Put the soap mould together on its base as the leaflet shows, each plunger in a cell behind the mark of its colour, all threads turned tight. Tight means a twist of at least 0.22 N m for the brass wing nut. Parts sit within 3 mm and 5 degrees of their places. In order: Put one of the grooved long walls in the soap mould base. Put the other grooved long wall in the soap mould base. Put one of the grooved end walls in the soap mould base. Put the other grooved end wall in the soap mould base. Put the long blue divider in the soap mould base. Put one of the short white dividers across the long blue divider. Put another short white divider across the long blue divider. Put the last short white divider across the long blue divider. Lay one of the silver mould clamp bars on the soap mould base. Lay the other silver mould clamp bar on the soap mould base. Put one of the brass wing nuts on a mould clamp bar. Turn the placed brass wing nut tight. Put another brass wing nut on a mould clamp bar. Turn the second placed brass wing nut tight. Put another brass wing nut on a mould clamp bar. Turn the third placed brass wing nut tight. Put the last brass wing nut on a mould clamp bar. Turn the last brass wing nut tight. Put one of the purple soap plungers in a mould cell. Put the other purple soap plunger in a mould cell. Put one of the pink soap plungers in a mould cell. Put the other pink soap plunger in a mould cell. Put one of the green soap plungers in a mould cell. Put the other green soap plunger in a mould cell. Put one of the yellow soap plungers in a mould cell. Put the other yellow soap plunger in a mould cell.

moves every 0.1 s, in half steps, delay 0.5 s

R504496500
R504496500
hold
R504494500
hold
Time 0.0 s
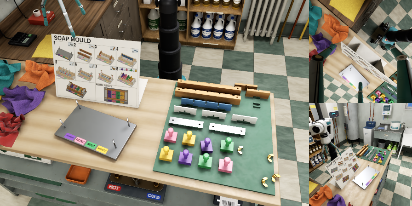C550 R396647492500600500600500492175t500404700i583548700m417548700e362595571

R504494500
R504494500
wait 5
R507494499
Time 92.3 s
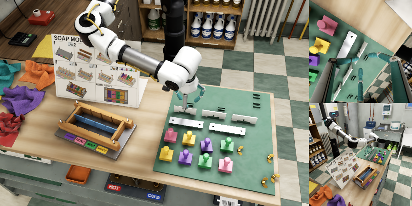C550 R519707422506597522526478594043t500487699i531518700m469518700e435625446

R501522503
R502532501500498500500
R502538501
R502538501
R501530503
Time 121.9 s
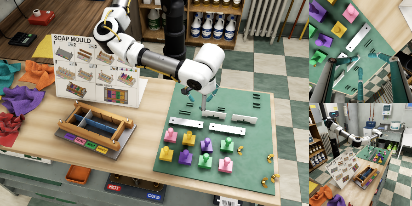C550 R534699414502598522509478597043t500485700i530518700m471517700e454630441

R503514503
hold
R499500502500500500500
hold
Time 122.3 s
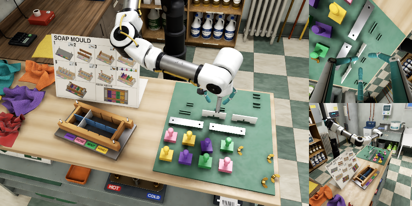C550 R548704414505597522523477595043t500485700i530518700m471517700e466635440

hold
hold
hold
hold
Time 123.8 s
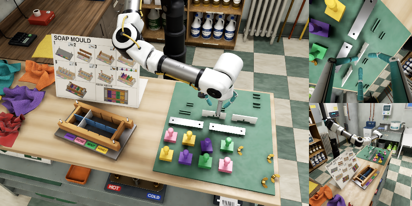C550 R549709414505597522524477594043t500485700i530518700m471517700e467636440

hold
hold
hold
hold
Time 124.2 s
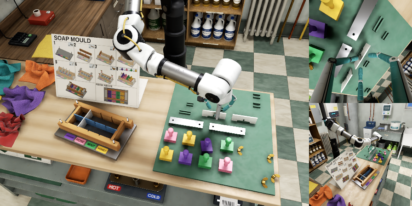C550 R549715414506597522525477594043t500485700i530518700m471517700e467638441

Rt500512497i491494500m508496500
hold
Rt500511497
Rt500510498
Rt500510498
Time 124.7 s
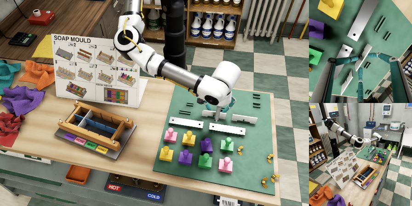C550 R549717414506597522525477594043t500485700i530518700m471517700e467639441

Rt500510497i499499499m500498500
Rt500513494i498497498m500495499
Rt500514494i498494498m500492499
Rt500513494i497490498m501490498
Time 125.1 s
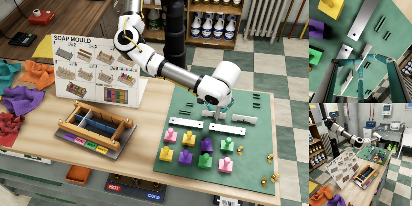C550 R549717414506597522525477594022t500498696i522513700m479513700e467639441

Rt500513494i497487498m502487498
Ri496486498m504486497
hold
hold
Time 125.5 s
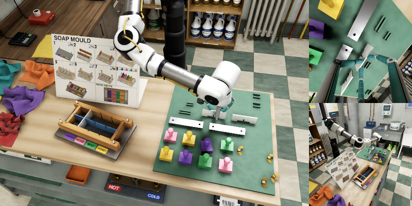C550 R549717414506597522525477594025t500504695i521516699m478515700e467639441

R499490502
R499482502
R501468503
R500452504
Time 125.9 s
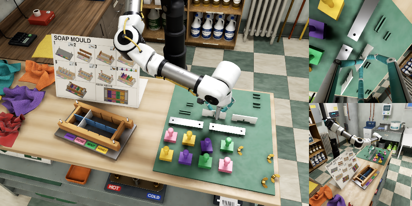C550 R549717414506597522525477594024t500504696i521514699m478514700e467639441

R500434504
R498422504
R492416503500498500500
R481420503500494500500
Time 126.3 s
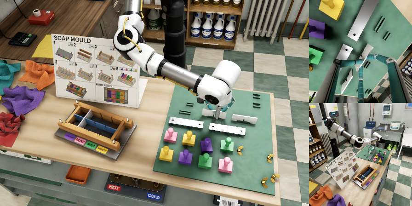C550 R549715413506597522525477594024t500503696i521514700m479514700e467639441

R460428502499486502500
R435442500497478501500
R402460501497468501500
R374476500497460501500
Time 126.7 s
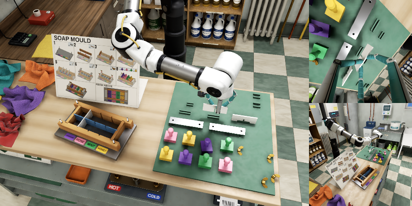C550 R549706414506597522525477594024t500503696i521514700m479514700e466636440

R354488500498454504500
R345494500498450504500
R341494499498448504500
R341496500500448504500
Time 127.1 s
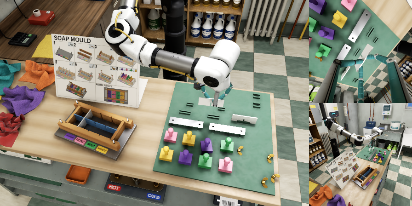C550 R542695413504598521517478596023t500503696i521514700m479514700e461631439

R339496500502448505500
R339496500502448505500
R339496500503448503500
R339496500505448504500
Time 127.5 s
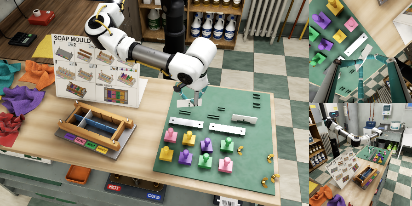C550 R519693413498598520493480598023t500503696i521514700m479514700e445625442

R339496500505448504500
R340496498507448505500
R339496500507448505500
R339496500508448506500
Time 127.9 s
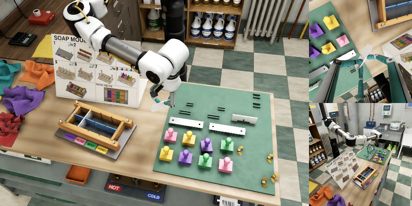C550 R493693412490598518466479592023t500503696i521514700m479514700e428615448

R339496500508448506500
R343498499508450506500
R357506499508454506500
R376514500507460505500
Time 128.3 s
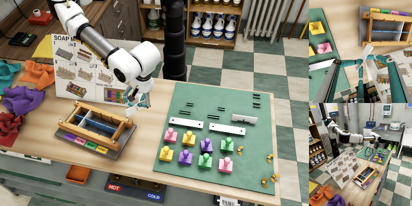C550 R467693411483597517442476578023t500503696i521514700m479514700e415603456

R403524502507468505500
R430528500506478502500
R460530502504486502500
R480528502
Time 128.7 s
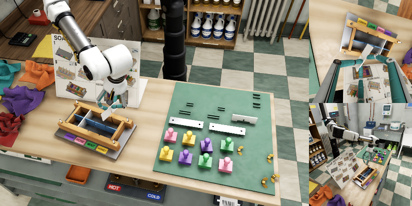C550 R441694411475596516424471558023t500503696i521514700m479514700e408590464

R494522504
R500514504
R500508504
R501504503498500499500
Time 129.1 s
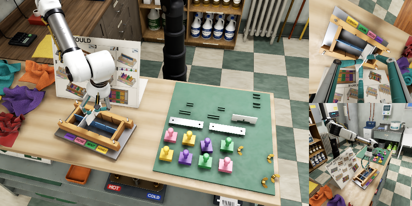C550 R425698410471595515416467543023t500503696i521514700m479514700e406584467

hold
hold
hold
R501498503
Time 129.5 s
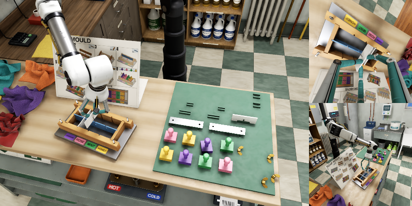C550 R423701410470594515415467541023t500503696i521514700m479514700e406585466

R501500503
R501502503499498497500
R499504502498498495500
R499504502
R499502502497498497500
hold
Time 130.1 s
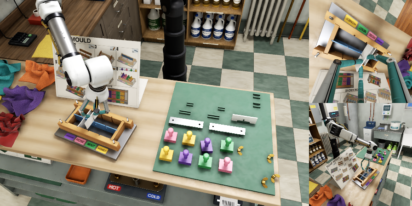C550 R423702410471595514415468541023t500503696i521514700m479514700e406585466

hold
R500498504
hold
hold
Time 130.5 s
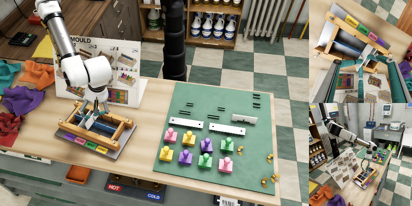C550 R423703410473595513414470540023t500503696i521514700m479514700e406585466

R500498504
R500502504
R500506504501500498500
R501510503
R501510503
R501512503
R501512503
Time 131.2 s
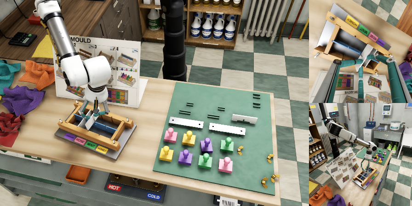C550 R423704410473595512413470540023t500503696i521514700m479514700e406584467

R500512504
R500512504
R500512504
R501512503
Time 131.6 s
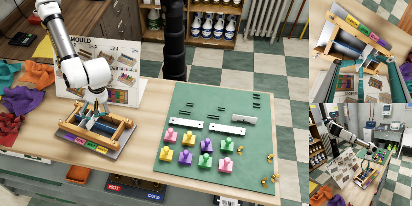C550 R423705410474596513413471540023t500503696i521514700m479514700e406585466

R501512503
R501512503
R501512503
R501496503
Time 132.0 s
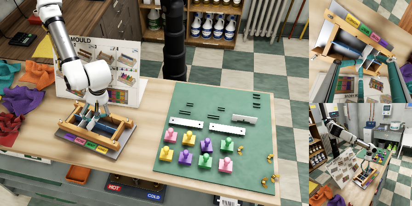C550 R423708410474596513413471540023t500503696i521514700m479514700e407586466

hold
hold
hold
hold
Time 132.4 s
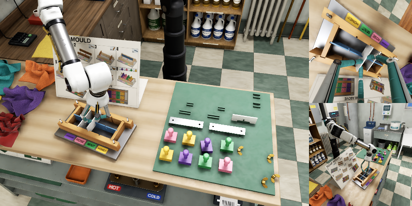C550 R423710410474596513413471540024t500504696i521514700m478514699e407588465

hold
R502498505
R503498508
R501498507
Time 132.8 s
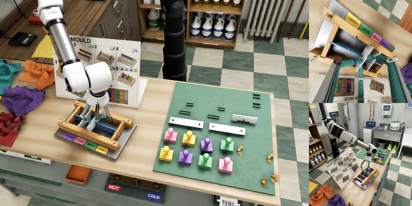C550 R423710410474596513413471540023t500503696i521514700m479514700e407588465

R499496506
R497496503
R497496501
R498498499
R501498498
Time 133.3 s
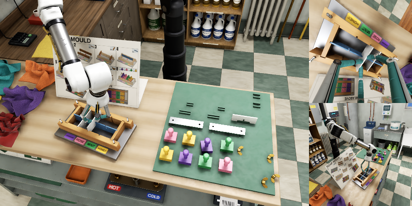C550 R423710410474596513413471540023t500503696i521514700m479514700e407587465

R503498499
R506498501
R507496505
R506496507
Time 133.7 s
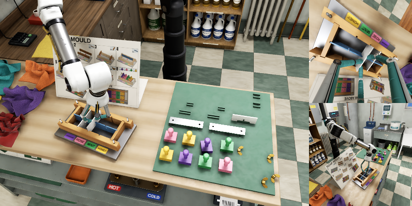C550 R423710410474596513413471540023t500503696i521514700m479514700e407587465

R503496508
R500498509
R499498506
R498498504
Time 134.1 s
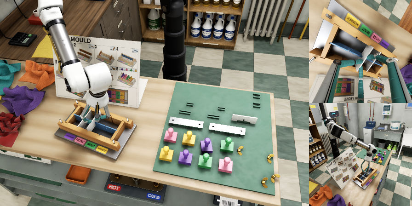C550 R423710410474596513413471540023t500503696i521514700m479514700e407588465

hold
hold
R501496503
hold
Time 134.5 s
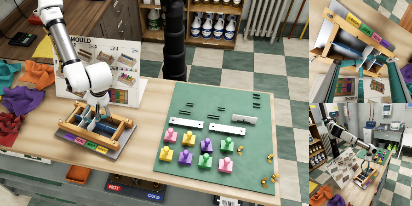C550 R424710410474596513413471540023t500503696i521514700m479514700e407587465

hold
R501498503
R501502503
R501506503
R501508503
